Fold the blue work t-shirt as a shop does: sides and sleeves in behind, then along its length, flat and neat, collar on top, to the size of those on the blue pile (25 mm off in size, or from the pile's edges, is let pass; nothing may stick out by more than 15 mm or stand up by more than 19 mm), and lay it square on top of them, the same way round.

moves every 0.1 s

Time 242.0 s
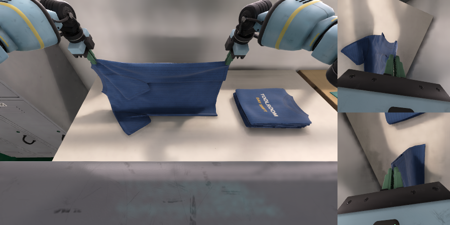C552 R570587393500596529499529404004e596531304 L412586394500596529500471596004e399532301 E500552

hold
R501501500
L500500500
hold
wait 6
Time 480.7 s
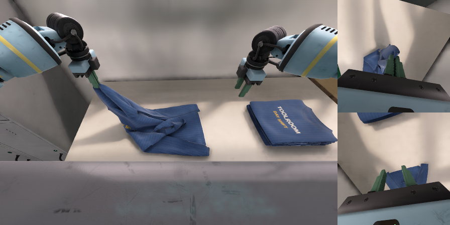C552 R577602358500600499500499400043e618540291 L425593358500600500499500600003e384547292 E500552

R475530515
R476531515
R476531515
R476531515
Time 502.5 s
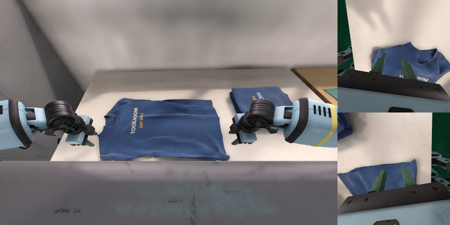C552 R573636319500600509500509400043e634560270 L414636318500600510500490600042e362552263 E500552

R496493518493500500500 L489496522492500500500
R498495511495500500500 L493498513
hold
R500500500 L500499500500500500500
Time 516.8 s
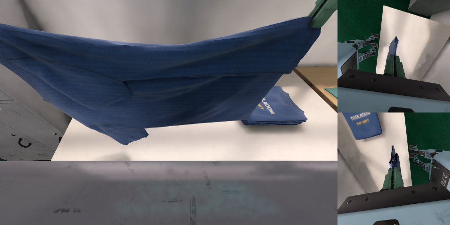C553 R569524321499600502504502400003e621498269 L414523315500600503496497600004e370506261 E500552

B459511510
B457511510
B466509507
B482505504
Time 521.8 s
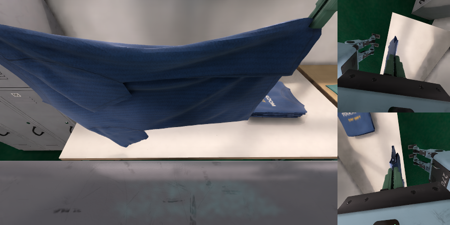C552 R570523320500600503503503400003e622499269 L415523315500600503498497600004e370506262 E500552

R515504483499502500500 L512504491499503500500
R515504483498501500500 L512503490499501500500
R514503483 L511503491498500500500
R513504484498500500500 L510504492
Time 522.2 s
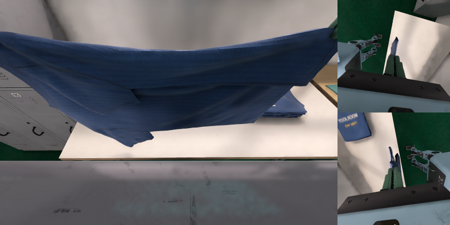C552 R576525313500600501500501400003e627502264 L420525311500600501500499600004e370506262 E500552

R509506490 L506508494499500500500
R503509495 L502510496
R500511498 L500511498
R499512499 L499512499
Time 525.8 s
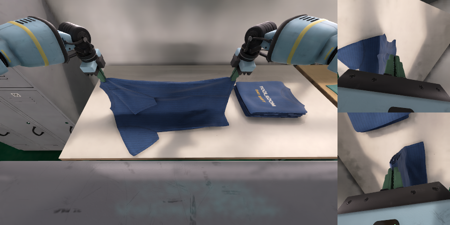C552 R578602381500598518500518402003e605535300 L421602381500598518500482598004e394536299 E500552

R500522523503500500500 L500522523502500500500
R500520522 L499521521503500500500
R501513513 L499513513
R500504504
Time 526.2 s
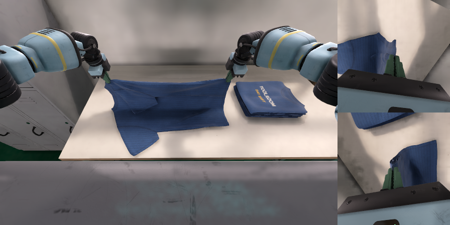C552 R578610389499598520500520402003e596542305 L421610389500598520500480598004e402543304 E500552

L500498500
hold
L500501500
hold
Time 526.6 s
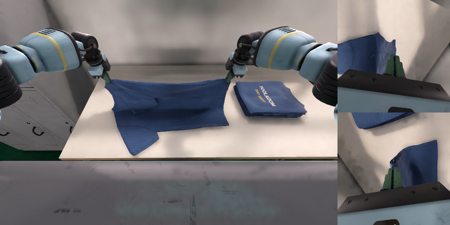C552 R578610390500598520500520402003e596542305 L421610389500598521500479598004e402543304 E500552

R501500501 L500500501
R501500501501500500500 L500500502
hold
hold
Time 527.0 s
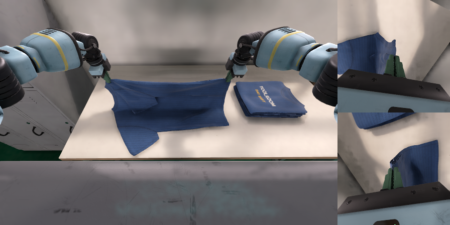C552 R578611390500598521500521402003e596542305 L421611390500598521499479598004e403543304 E500552

hold
hold
hold
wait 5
L500500499
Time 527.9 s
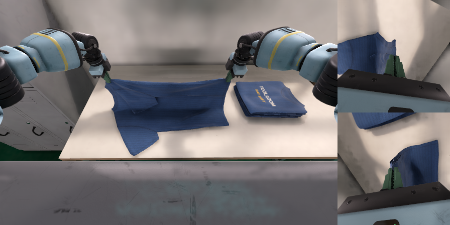C552 R578611390500598521500521402003e597542305 L421611390500598521499479598004e403543304 E500552

R500500499 B501500500
R500500497 L500499498 B502500500
R500500496 L499499497 B504500500
R500500496 L499500495 B505500500
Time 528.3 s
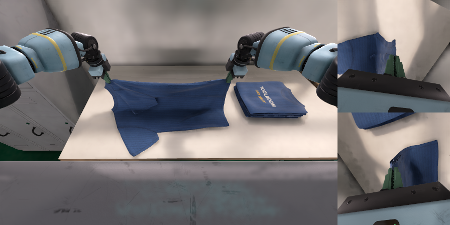C552 R578611389500598521500521402003e598541304 L421610389500598521500479598004e402542304 E500552

R500500495 L500500494 B506500500
R501500493 L500500493 B507500500
R501499492 L500500492e493494496 B508500500
R500499491 L500500491 B509500500
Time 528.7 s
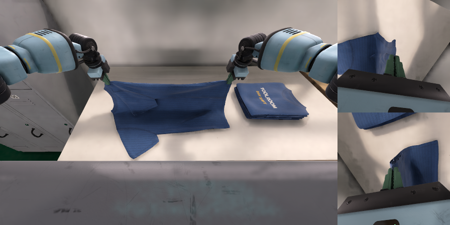C552 R578611386500598521500521402003e601540302 L421611386500598521500479598004e398541302 E500552

R500500490 L501500490 B510500500
R500501489 L500501489 B511500500
R500500488 L500500488 B512500500
R500499487 L500499487 B513500500
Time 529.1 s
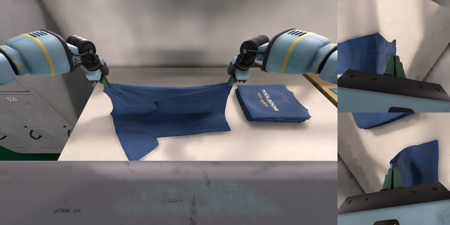C552 R578611381500598521500521402003e606538300 L422611381500598521499479598004e394539299 E500552

R501500486e510492493 L500500486 B514500500
R501501486e510492493 L500500486 B514500500
R500500485e512495492 L500499486 B515500500
R500501484 L500501484 B516501500
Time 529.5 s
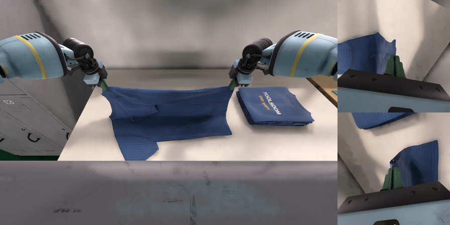C552 R578611374500598521500521402003e611536296 L422611374500598521499479598004e389538295 E500552

R501499484 L500500484 B516501500
R500499484 L500500484 B516500500
R500500483 L500499483 B516500500
R501500483 L501499483500500501500 B517500500
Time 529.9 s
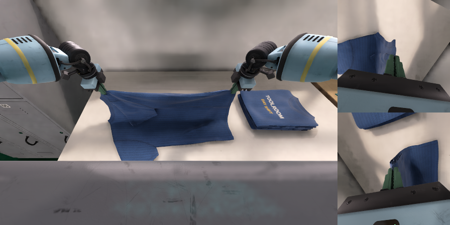C552 R579611367500598521500521402003e616534292 L422611367500598521499479598004e383536291 E500552

R501500483 L500500483 B517500500
R500500484 L500501483 B517500500
R500500483 L500500483 B517500500
R500500482 L500499483 B517500500
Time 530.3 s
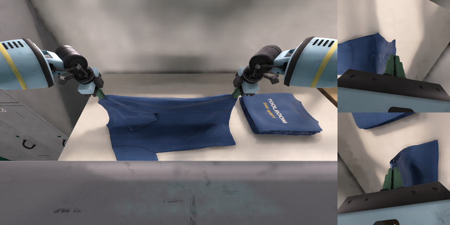C552 R579611360500598521500521402003e621534287 L422611360500598521500479598004e379536286 E500552

R501500483 L500500483 B517500500
R500500484 L500500484e492496491 B517500500
R500500485 L500500485e493495492 B516500500
R500500485 L500500485 B515500500
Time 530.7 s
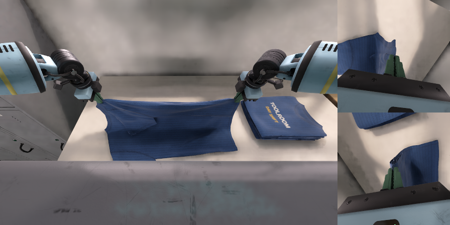C552 R579611353500598521500521402003e625533284 L422611353500598521500479598004e376534283 E500552

R501500484e506496492 L500500484 B515500500
R501499485 L500499485 B514501500
R500500487 L500500487 B514501500
R499502487 L500501487 B513500500
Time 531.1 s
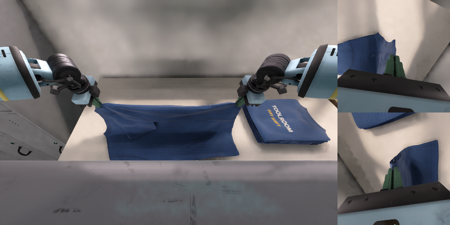C552 R579611347500598521500521402003e628532280 L422611347500598521500479598004e373534279 E500552

R500500488 L500499489 B512500500
R502499489 L501499489 B511500500
R501499489 L500500489 B510500500
R499500491 L499500491 B509500500
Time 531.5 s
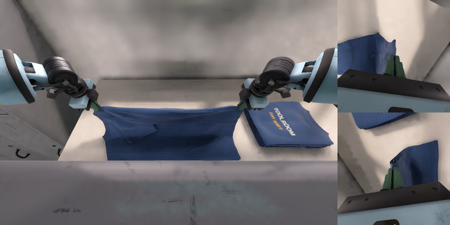C552 R579611342500598521500521402003e630533277 L422611342500598521500479598004e370534277 E500552

R499500492 L500500492 B508500500
R500500493 L500500493 B507500500
R501500494 L500500494 B506500500
R501500495 L500500495 B504500500
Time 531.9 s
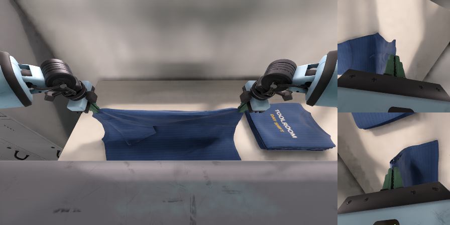C552 R579611339500598521500521402003e631533276 L422611339500598521500479598004e369535275 E500552

R500499497 L500500496 B503500500
R500499498 B502500500
hold
L500500500
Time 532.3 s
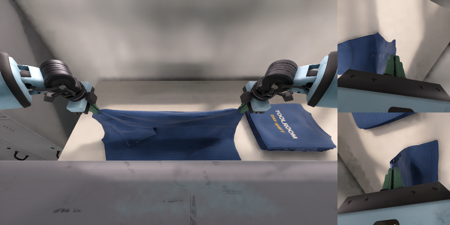C552 R579611338500598521500521402003e632533275 L422611338500598521500479598004e369535275 E500552

hold
hold
R500500500
hold
hold
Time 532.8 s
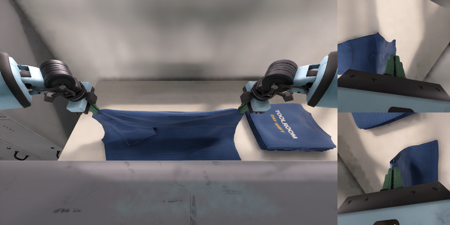C552 R579611338500598521500521402003e632533275 L422611338500598521500479598004e369535275 E500552

hold
hold
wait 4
R500508510 L500508509499500500500
R501517521499501500500 L500517518498500500500
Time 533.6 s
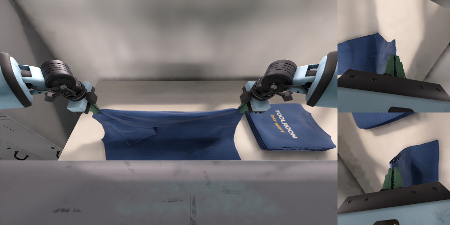C552 R579612340500598521500521402003e631533277 L422612340500598520500480598004e369535277 E500552

R501521526498501500500 L501521522498500500500
R500519526 L500520522498500500500
R500519524500500500500 L500519521
R501519524499500499500 L500519520498500500500
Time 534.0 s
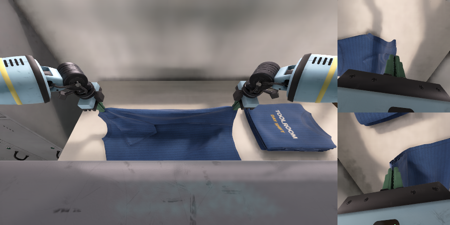C552 R579620349500598519499519402003e624537285 L422620348500599517500483599004e376539284 E500552

R501519525 L500519521498500500500
R501520525 L500520522498500500500
R501520523500500500500 L500519521
R500518521e483510514 L500518519499500500500
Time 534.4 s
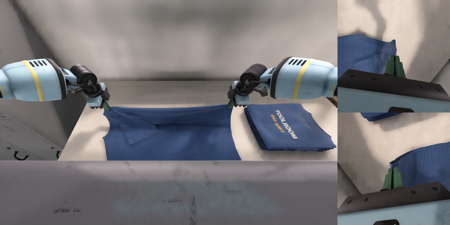C552 R579630361500599517500517401003e617543292 L422630358500599513500487599004e383544291 E500552

R500518520 L500518518499500500500
R500518520 L500519518498500500500
R500518521 L500519518
R500518522 L499518518499500500500
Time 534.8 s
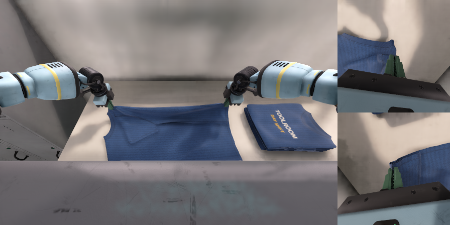C552 R579637370500599517500517401003e609549298 L422638366500599511500489599004e391550297 E500552

R500519521 L499518519499500500500
R501518520 L500518518499500500500
R501515516 L500516515
R500512512501500500500 L499512511
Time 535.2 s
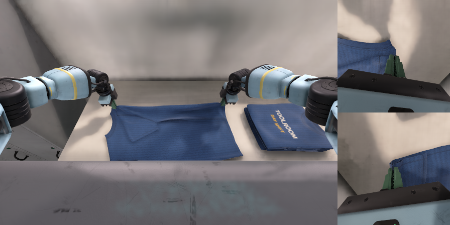C552 R579645378500599517500517401003e599557302 L422645373500600509500491600004e400558301 E500552

R500510510502500500500 L499510510
R500510510502500500500 L500510510
R500511511 L500511510501500500500
R500511511502500500500 L500511510
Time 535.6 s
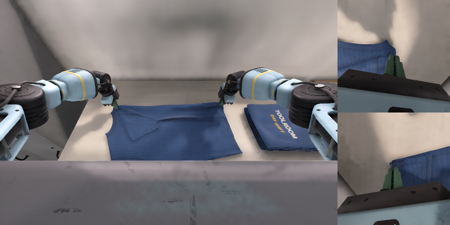C552 R579649382500598519500519402003e592562304 L422649377500600509500491600004e407563304 E500552

R500511511502500499500 L500511510501500501500
R501510510502500499500 L500510509
R500506506 L500506506501500500500
R500503502 L500502502
